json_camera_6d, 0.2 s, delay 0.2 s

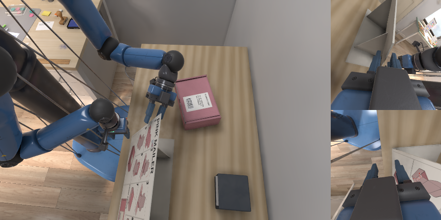R -183 102 810, 5 45 89, 100 -4 -4, 50. L -48 39 712, -34 94 10, -88 -28 -38, 30. Base. Camera 1591, -5 -45 -89
{"right": {"position": [-0.183, 0.102, 0.810], "rotation": [-0.015, -0.893, 0.450, 0.998, -0.037, -0.040], "gripper": 0.050}, "left": {"position": [-0.048, 0.039, 0.712], "rotation": [0.329, 0.218, -0.919, -0.882, -0.278, -0.381], "gripper": 0.030}, "base": [0.000, 0.000, 0.000]}

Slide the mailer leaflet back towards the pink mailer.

{"right": {"position": [-0.184, 0.102, 0.810], "rotation": [-0.015, -0.893, 0.451, 0.998, -0.037, -0.040], "gripper": 0.050}, "left": {"position": [-0.043, -0.020, 0.732], "rotation": [0.333, 0.224, -0.916, -0.879, -0.277, -0.388], "gripper": 0.073}, "base": [0.000, 0.000, 0.000]}
